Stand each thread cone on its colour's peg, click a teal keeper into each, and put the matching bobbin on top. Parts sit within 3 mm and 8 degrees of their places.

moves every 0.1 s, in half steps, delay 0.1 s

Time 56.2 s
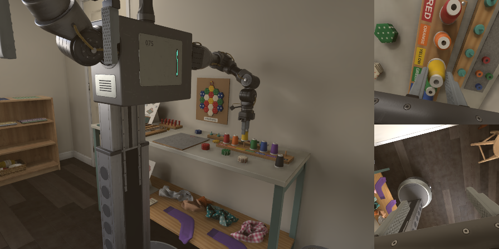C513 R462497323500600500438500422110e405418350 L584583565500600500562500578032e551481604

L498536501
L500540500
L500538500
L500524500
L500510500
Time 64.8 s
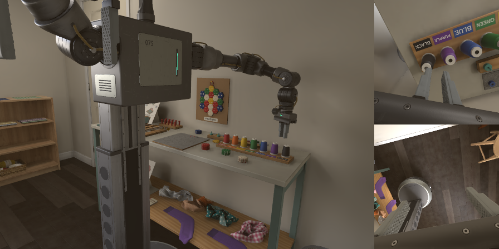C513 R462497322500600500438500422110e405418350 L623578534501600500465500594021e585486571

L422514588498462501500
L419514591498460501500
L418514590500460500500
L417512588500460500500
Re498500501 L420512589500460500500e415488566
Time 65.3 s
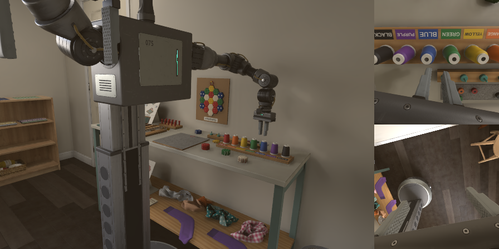C513 R462497323500600500438500422110e405418350 L604582556500600500437500577021e568484592

L418514590501460502500
L420514589500460500500
L418514590500460500500
L420512589498460501500e409488542
L420512589498460501500e408492536
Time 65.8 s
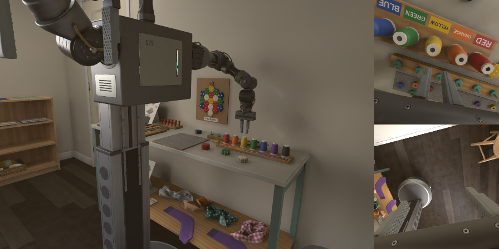C513 R462497323500600500438500422110e405418350 L584585578500600500414500551021e546479606

L420512589500460500500e405490534
L418514590500462500500e410486526
L420514589500462500500e410490522
L418514590500460500500e412496516
L419512591500460500500e416496512
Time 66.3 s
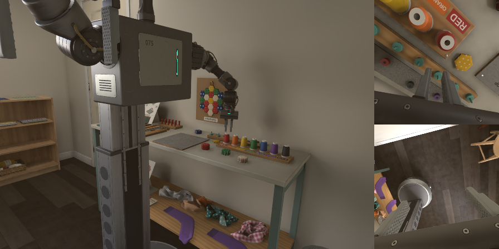C513 R462497323500600500438500422110e405418350 L564589600500600500402500520021e524477613

L421512591500460500500e419498508
L422512588501460502500e424500506
L431512576500466500500e440506502
L445510562500472500500e451504501
L467506537e470506500
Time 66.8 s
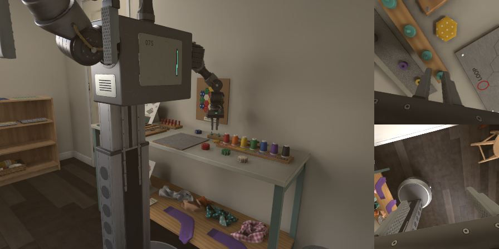C513 R462497323500600500438500422110e405418350 L545592620500600499401500488021e505477615

Le487502500
hold
hold
L500500500
L500506500
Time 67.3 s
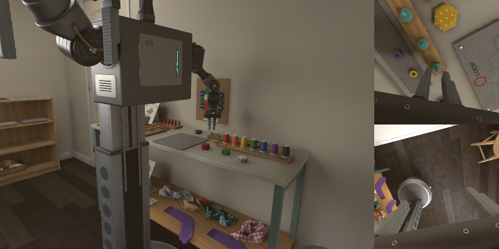C513 R462497323500600500438500422110e405418350 L543592623500600499401500484021e501478615

L500520500
L502530499
L502532499
L502524499
hold
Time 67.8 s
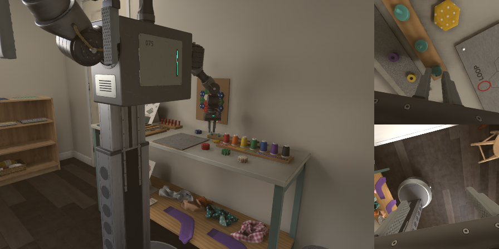C513 R462497323500600500438500422110e405418350 L543598623500600499401500484021e502481615

L500502500502498499500
hold
L500500500500500500480
hold
hold
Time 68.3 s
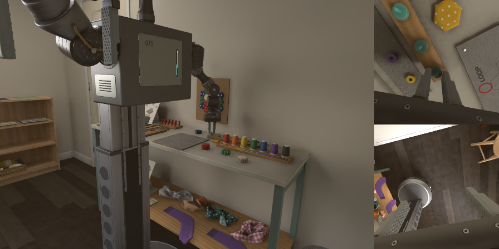C513 R462497323500600500438500422110e405418350 L543598623500600500401500483020e502482615

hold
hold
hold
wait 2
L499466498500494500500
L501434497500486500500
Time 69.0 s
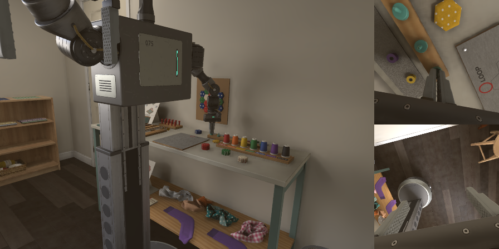C513 R462497323500600500438500422110e405418350 L543598623500600500401500484005e503482615

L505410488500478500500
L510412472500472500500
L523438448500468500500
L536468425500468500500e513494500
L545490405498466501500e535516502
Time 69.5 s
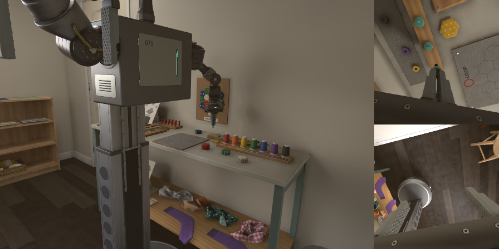C513 R462497322500600500438500422110e406418350 L545581618500600500406501466005e499470615

L550494396498462501500e553518502
L551494390498460501500e564520501
L549494389500460500500
L543494401500466500500
L536494421500472500500
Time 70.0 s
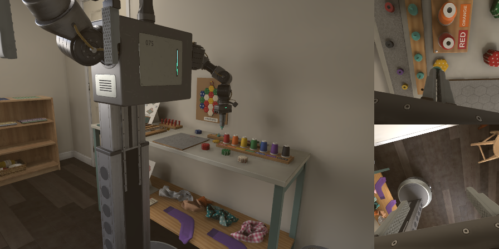C513 R462497323500600500438500422110e405418350 L557579593500600500421500438005e512474615

L520496456500484500500
L507500483
L499500498498498501500
hold
hold
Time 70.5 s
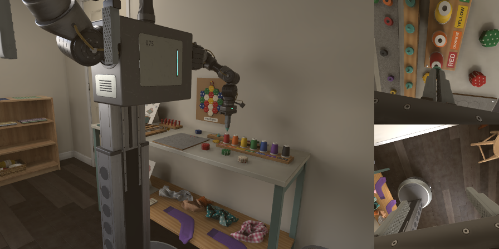C513 R462497323500600500438500422110e406418350 L561578583500600500430500429005e521475614

hold
L501510502
L501520502
L501526502
L500524500e503514501
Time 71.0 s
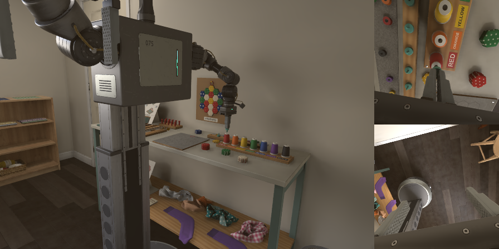C513 R462497322500600500438500422110e405418350 L561580583500600500430499429005e522476614

L500516500e498516501
Le498508501
hold
hold
hold
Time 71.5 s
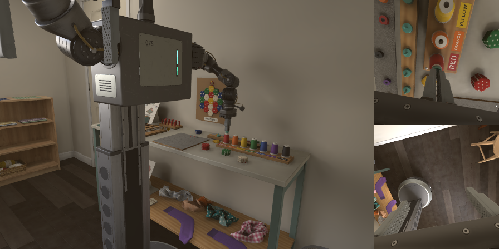C513 R462497323500600500438500422110e405418350 L562583583500600500430500429005e522478614

L500510500
L500520500
L500526500
L500528500
L500530500500500500500
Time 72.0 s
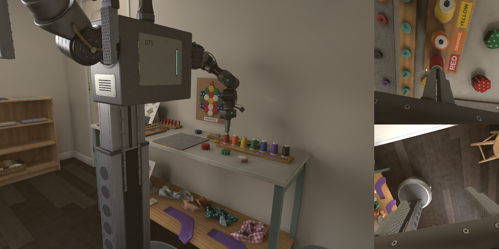C513 R461497322500600500438500422110e405418349 L562585583500600500430500428005e523479614

L500526500
L500510500
L500494500
L500492500
L500492500
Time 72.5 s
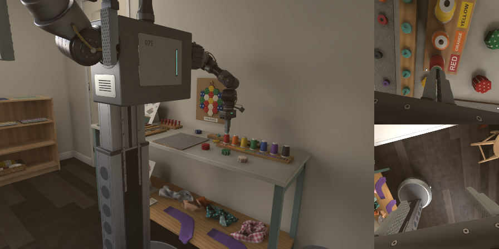C513 R462498323500600500438500422110e405418349 L562585583500600500430500428005e523479614

L497494499
hold
hold
hold
L501504502
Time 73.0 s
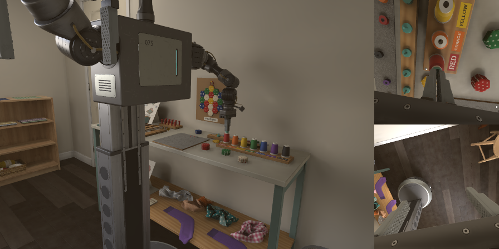C513 R462497322500600500438500422110e405418350 L561584583500600500430500428005e523478614

L500506500500500500514
L499506498
hold
hold
hold
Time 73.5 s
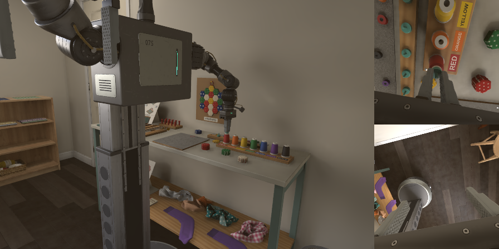C513 R462497322500600500438500422110e405418350 L561585583500600500430500428019e523478613

hold
L498472501
L498450505e475480504
L494456523e464482505
L487484545
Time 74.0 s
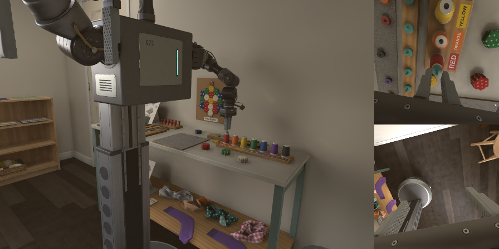C513 R462497323500600500438500422110e405418350 L562580583500600500430500428019e521476614

L481514573
L478534592
L476546602
L475548603e468520503
L479548585e477526503
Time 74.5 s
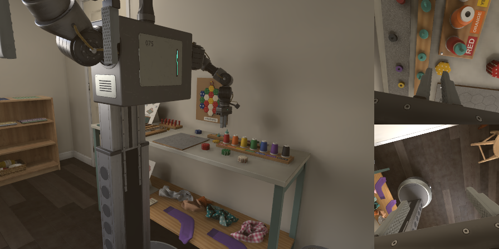C513 R462497323500600500438500422110e405418350 L557583601500600500430500428019e511476615

L483544563e489528501
L492530533
hold
hold
hold
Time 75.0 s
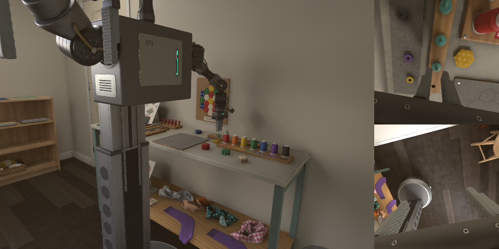C513 R462497323500600500438500422110e405418350 L554592614500600500430500429019e508481615

hold
L500514500
L502528499
L502536499
L502530499
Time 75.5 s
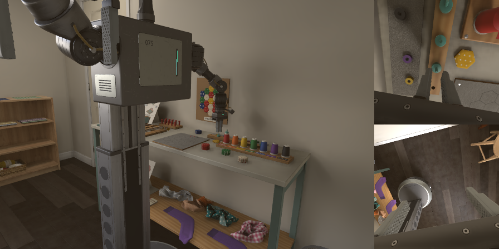C513 R462497323500600500438500422110e405418350 L554594614500600500430500429019e509482615

L500520500
hold
L500500500
L500498500500500500482
hold
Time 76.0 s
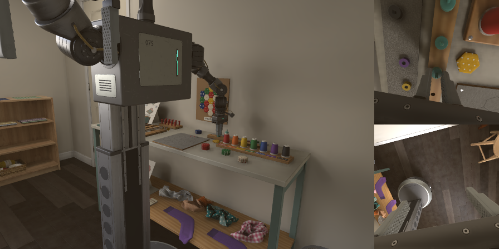C513 R462497323500600500438500422110e405418350 L554599614500600500430500428019e511485615

hold
hold
hold
hold
hold
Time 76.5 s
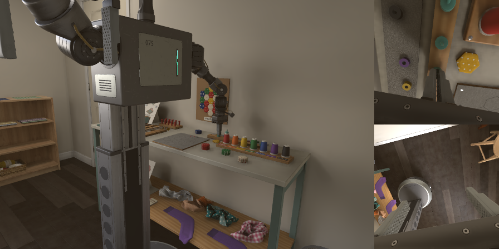C513 R462497323500600500438500422110e405418350 L554598614500600500430500428004e511485615

hold
L500468500
L501434497500498500500
L505410488500496500500e482442500
L510412472500494500500e484450499
L523438448e508470498
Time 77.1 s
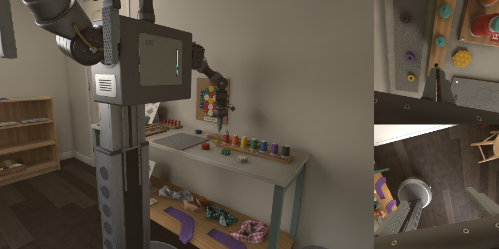C513 R462497323500600500438500422110e405418350 L555586613500600500431500427004e508478615

L532470427500494500500e532494497
L544490407498494501500e556508496
L550494396498494501500e571514493
L551494390500494500500e584516488
L550492388500494500500e592520482
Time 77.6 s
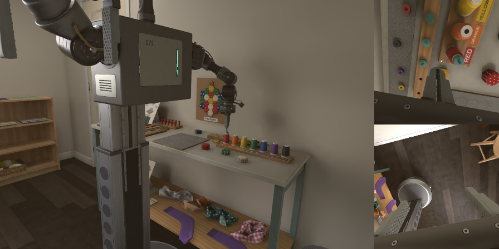C513 R462497323500600500438500422110e405418350 L564579592500600500435500424004e517475614

L544492403500494500500
L534494422
L520496456
L507500483
hold
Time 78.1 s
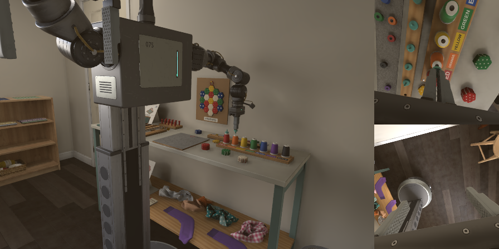C513 R462497322500600500438500422110e406419350 L573578574500600501437500422005e535479610

L498500501
L500500500500498500500
hold
hold
hold
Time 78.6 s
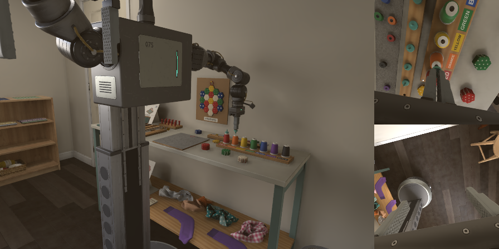C513 R462497323500600500438500422110e406419350 L573578574500600500438500421005e535479610

L502508499
L504518498
L504526498
L502526499
L500516500
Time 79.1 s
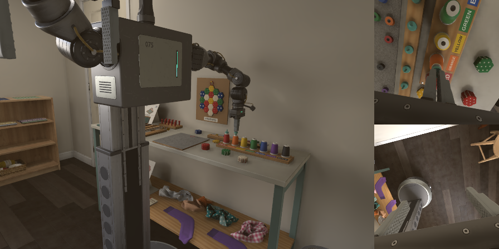C513 R462497323500600500438500422110e406419350 L573582573500600500438500421005e537479610

L500506500
hold
L500500500
hold
L500506500
L500514500
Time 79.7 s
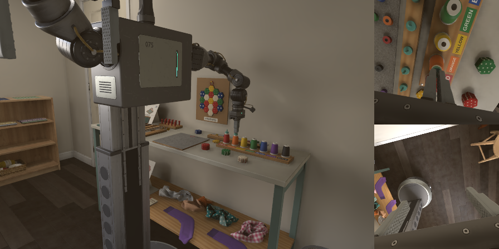C513 R462497323500600500438500422110e406419350 L573583573500600500438500421005e538480609

L500524500
L500534500
L501538502
hold
L502520499
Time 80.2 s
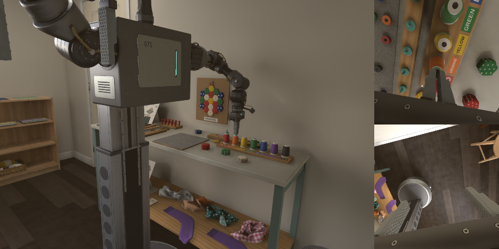C513 R461498322500600500438500422110e406419350 L573585574501600501438501421005e539480609

L502502499
L502492499
hold
hold
L499494498
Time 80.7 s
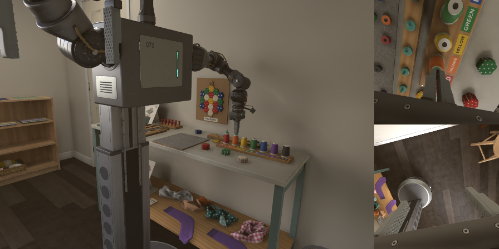C513 R462497323500600500438500422110e406419350 L573584574499600500438499421005e539480609

hold
hold
hold
L502506499e496508502
L502508499499500498514
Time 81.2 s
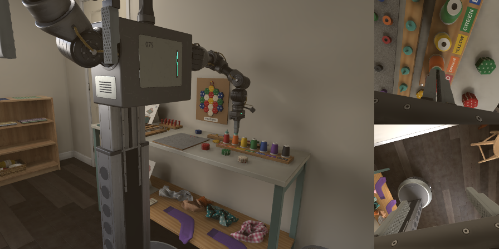C513 R462497323500600500438500422110e406419350 L573584574500600500438500421005e539479609

hold
hold
hold
hold
L498500501
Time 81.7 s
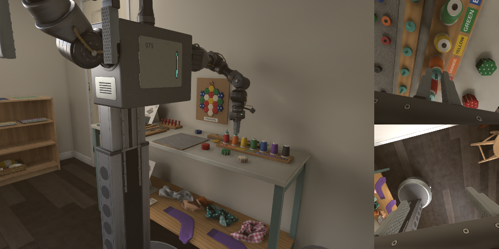C513 R462497323500600500438500422110e406419350 L574585573500600500438500421019e538481609

hold
hold
hold
Re499492494 L500474500e496482502
L498450505e484476504
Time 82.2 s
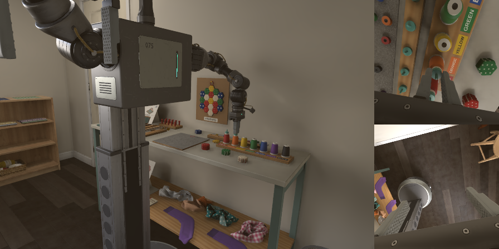C513 R462497323500600500438500422110e406419350 L573585573500600500438500421019e538481609

L492456524e469480509
L485484546
L481514573
L476536593
L474546606e450504512
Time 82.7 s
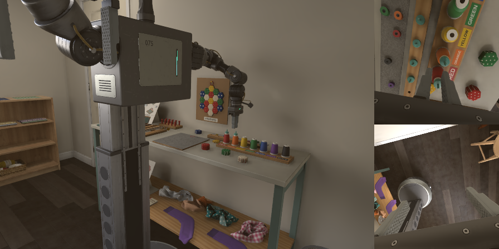C513 R462497322500600500438500422110e405418350 L571579581500600500438500421019e530476612

L473548604e460508509
L478546583e476512506
L485544562e492516502
L492530533e495514503
Le499508498
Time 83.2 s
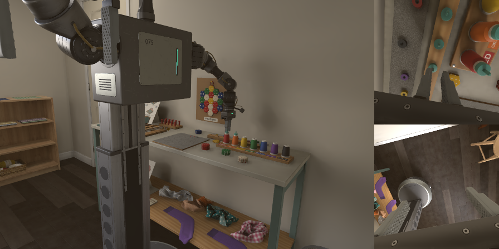C513 R462497323500600500438500422110e405418349 L566590603500600500438500422019e522478614

L499500503
hold
hold
L499500498
hold
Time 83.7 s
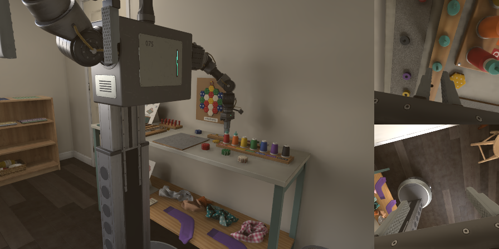C513 R462497323500600500438500422110e406418350 L565592605500600500438500421019e522479614

L501502497
hold
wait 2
L500512500
L502526499
L502534499
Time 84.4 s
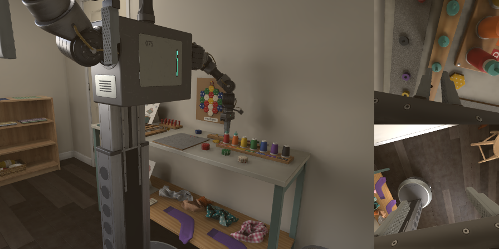C513 R462497323500600500438500422110e406418350 L565593605500600500438500421019e522479614

L502532499
L500520500
hold
hold
L500498500500500500482
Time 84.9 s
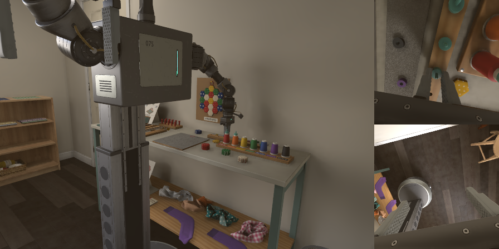C513 R462497323500600500438500422110e406418350 L565599605500600500438500421019e525483613

hold
hold
hold
hold
hold
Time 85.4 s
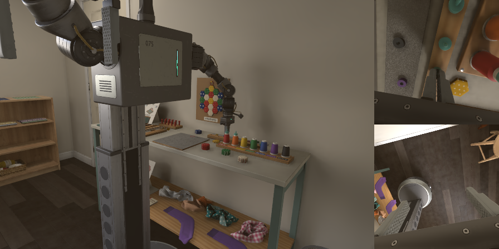C513 R462497323500600500438500422110e406418350 L565599605500600500438500421004e525483613

hold
hold
L499466498
L501432497e475464504
L504408487e471456504
L511410469e487458500
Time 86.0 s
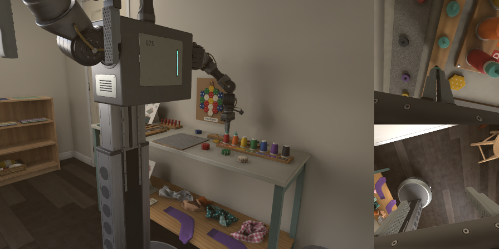C513 R462497323500600500438500422110e406418350 L566590604500600500438500421004e523479614

L524436442e512478496
L537464420e545494490
L548484401e569510485
L552488392e583518477
L552488387
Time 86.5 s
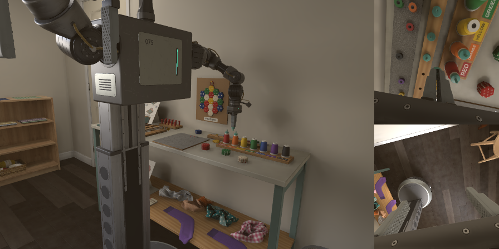C513 R462497323500600500438500422110e405418349 L574578587500600500438500421004e527474612

L549486389
L539496410
L529508431
L517510464
L506506486
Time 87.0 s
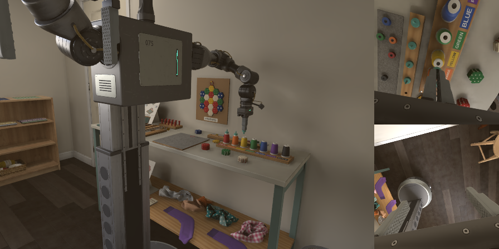C513 R462497322500600500438500422110e405418350 L584578565500600500438500421004e547478605

hold
hold
hold
hold
hold
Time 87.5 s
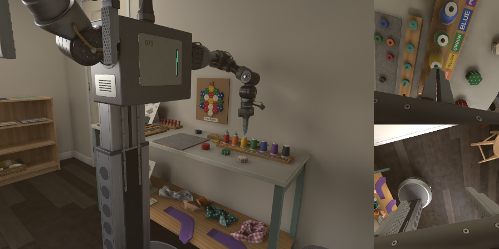C513 R462497323500600500438500422110e405418350 L584578564500600500438500421004e549479604

L501498502
L502498504
hold
L500500500
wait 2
L500510500
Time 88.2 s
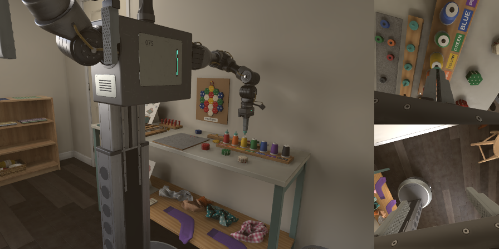C513 R462497323500600500438500422110e405418350 L584578565500600500438500421004e549479604

L500520500
L500526500
L500524500
L500516500
hold
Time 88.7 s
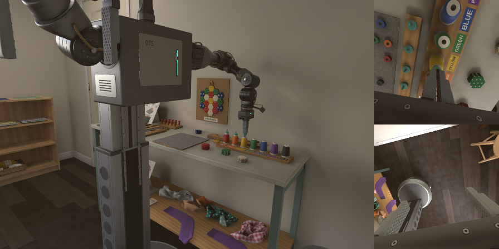C513 R462497323500600500438500422110e405418350 L584582565500600500438500421004e551479603

hold
hold
hold
L500510500
L500520500
L500526500
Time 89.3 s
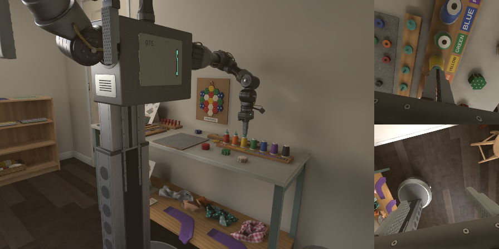C513 R462497323500600500438500422110e405418350 L584584565500600500438500421004e552480603

L500530500
L500532500
L500526500
L500512500
L500496500499502503500e496506505
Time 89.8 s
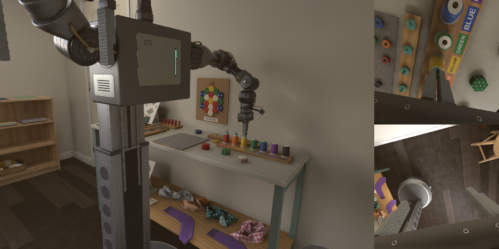C513 R461498322500600500438500422110e405418349 L584585565501600501438501421004e553480602

L500492500
hold
hold
L499496498
hold
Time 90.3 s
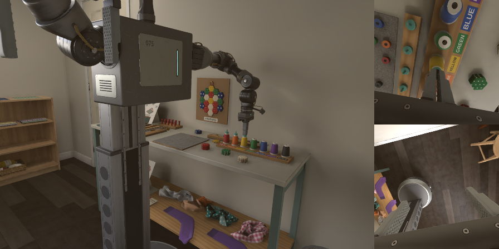C513 R462497323500600500438500422110e406418350 L584584565500600500438500422004e551480603

hold
hold
L500504500
L499506498500500500514
hold
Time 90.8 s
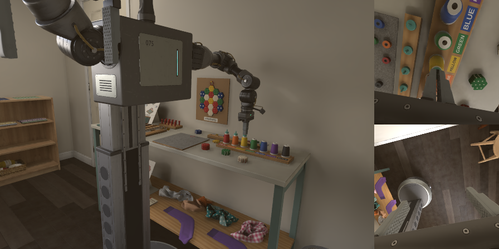C513 R462497323500600500438500422110e405418350 L584584565500600500438500422004e552480603

L500502500
hold
hold
hold
hold
